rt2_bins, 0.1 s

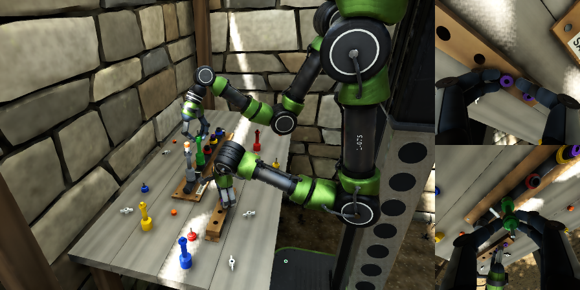R 537 -52 970, -5 -3 -100, -58 -81 6, 20, tips 0 -15 143, 12 21 146, -12 22 146. L 385 129 830, 1 -1 -100, 56 -83 1, 23, tips 0 21 129, 12 -19 131, -12 -19 131. Base. Camera 176 835 1476, 26 -83 -50, -96 -27 -5

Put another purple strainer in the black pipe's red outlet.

0 128 128 128 128 128 128 208 128 127 128 128 129 128 128 129 128 128 128 128 128 128 128 224 128 127 128 128 129 128 128 129 128 128 128 128
